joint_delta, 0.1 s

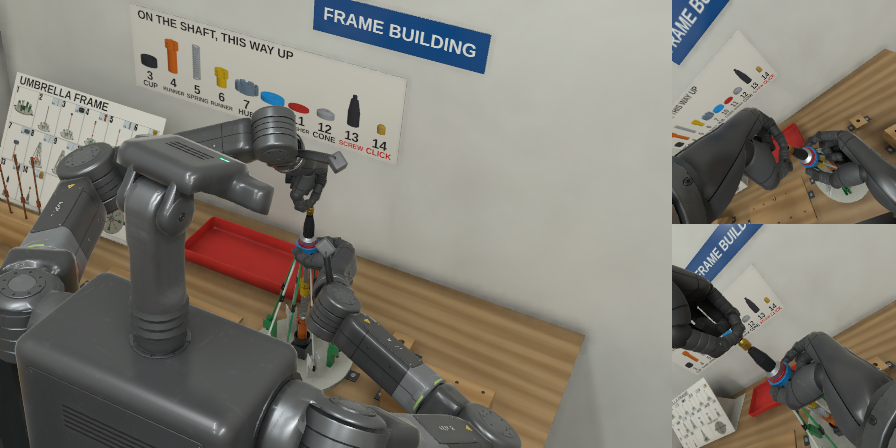R joints 54 24 -70 107 -8 -51 146, 547 73 280, 41 88 -26, 91 -42 0, 22, tips 15 21 124, 15 72 125, 6 46 63, -10 43 56, -22 42 51. L joints 90 27 -68 97 55 -95 62, 550 82 362, 0 1 -100, -100 0 0, 0, tips 18 -40 106, 20 -51 108, 6 -44 71, -10 -40 63, -21 -39 57. Torso joints 281. Base. Camera -572 -457 1247, 74 32 -59, 44 -90 6

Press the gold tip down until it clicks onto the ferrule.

R500500500500500500500485t500512498i501488498m500500500r500500500l500500500 L498499499501498500502500t500498499i500502499m500500497r500500498l500499498 B500500500
